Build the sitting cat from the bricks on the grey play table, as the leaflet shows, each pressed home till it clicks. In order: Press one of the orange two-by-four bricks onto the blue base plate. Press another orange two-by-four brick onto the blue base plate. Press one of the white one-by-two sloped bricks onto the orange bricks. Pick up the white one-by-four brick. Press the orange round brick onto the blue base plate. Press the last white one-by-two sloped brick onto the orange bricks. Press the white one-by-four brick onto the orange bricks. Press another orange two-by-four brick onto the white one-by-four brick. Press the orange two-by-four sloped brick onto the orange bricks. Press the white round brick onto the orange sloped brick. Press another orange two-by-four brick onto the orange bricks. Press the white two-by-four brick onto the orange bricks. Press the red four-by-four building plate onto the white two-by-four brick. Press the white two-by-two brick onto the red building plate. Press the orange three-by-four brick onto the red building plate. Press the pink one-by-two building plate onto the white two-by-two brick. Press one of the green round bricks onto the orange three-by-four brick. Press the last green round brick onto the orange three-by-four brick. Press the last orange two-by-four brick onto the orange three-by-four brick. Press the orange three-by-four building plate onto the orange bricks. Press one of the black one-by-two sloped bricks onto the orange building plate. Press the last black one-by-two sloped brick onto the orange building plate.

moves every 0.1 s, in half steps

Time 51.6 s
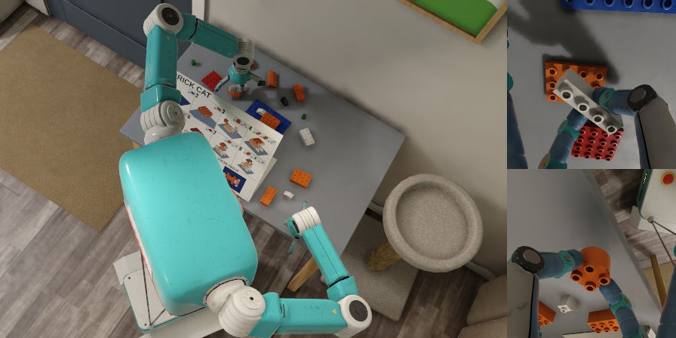C566 R581917375506598520404500527025t500481621i583500618m500519621r416500618e599858298 L530917511500600499523499403009t500510621i582500619m500488622r420500620e465829504

R581488418500474500500t500527482i494500503r504500502 L554484599502480501500t500474479i495500502m500538463r505500502
R581488418498474499500r505500503 L544488581502482501500i495500502
R581488418498472499500i496500502r505500503 L529492555501488498500
R582486416500472500500 L515492533501494498500
R582486416500474500500 L504494512
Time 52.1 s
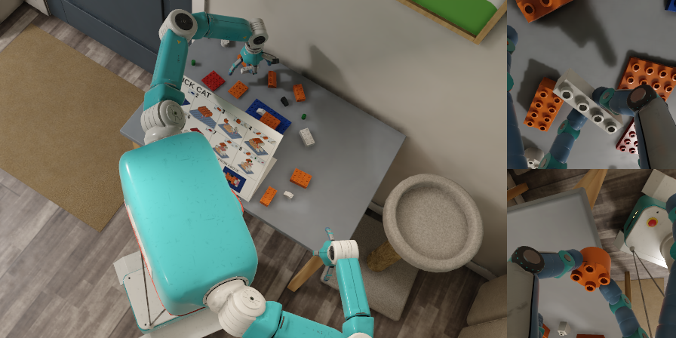C566 R604914353500598521400500502025t500481621i577500621m500519621r421500621e598846273 L539915527500600499534499406009t500510621i577500621m500488622r424500621e476835504

R579488421498474499500
R573490427498476499500
R557490441500480500500
R539492459500486500500
R521496478498492499500
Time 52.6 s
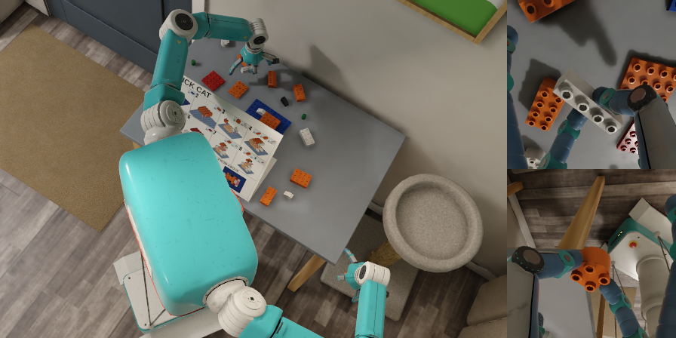C566 R619912338497598521401500485025t500481621i577500621m500519621r421500621e595840262 L539915527500600500534500406009t500510621i576500621m500488622r424500621e476835504

hold
hold
R498496499
hold
B497500503
B487500513
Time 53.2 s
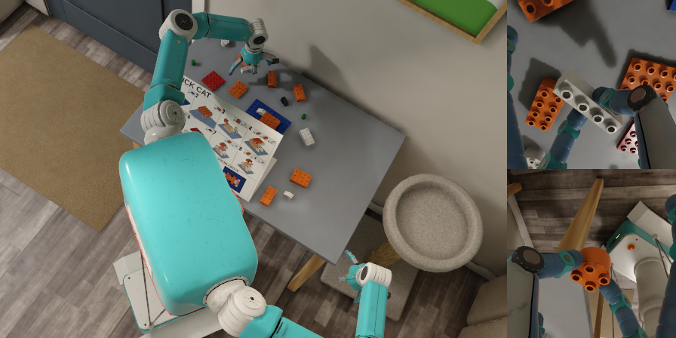C566 R620912337497598520401500483025t500481621i577500621m500519621r421500621e594840261 L538915527500600500534500406009t500510621i576500621m500488622r424500621e475835503

B474499527
R493494500 L489494498 B462499541
B452500551
B445500561
L497498500 B441501570
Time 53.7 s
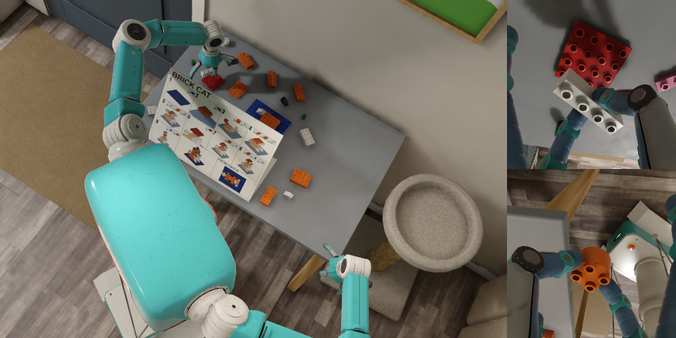C566 R602912343494598520404500470025t500481621i577500621m500519621r421500621e587840265 L496915521500600500546500411009t500510621i576500621m500488622r424500621e437835489

R497496500 B441502573
B444502578
B451502577
R501498501 B460504569
B471505558
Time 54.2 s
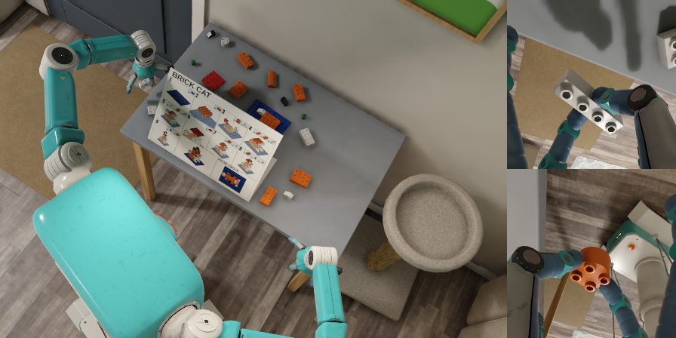C566 R578912348491598519411500455025t500481621i577500621m500519621r421500621e577840269 L444915506500600500560500420009t500510621i576500621m500488622r424500621e392835465

L503498500 B484506545
R501500502 B498507534
L504500502 B512507529
R503500500 B525507525
B537507523
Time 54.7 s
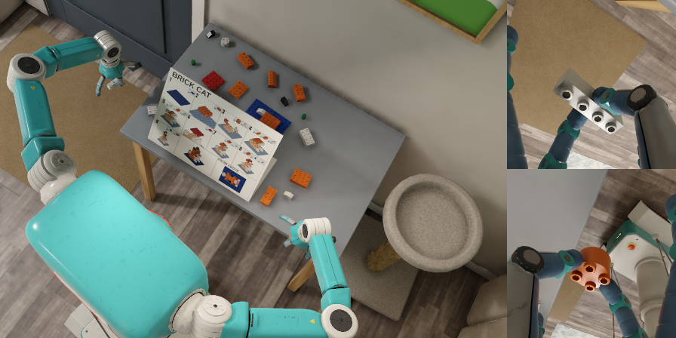C566 R576912371488598517419501442025t500481621i577500621m500519621r421500621e587840293 L418915506500600500572500431009t500510621i576500621m500488622r424500621e373835457

B547508527
B554509536
B559509542
L498498501 B560510542
B558512538
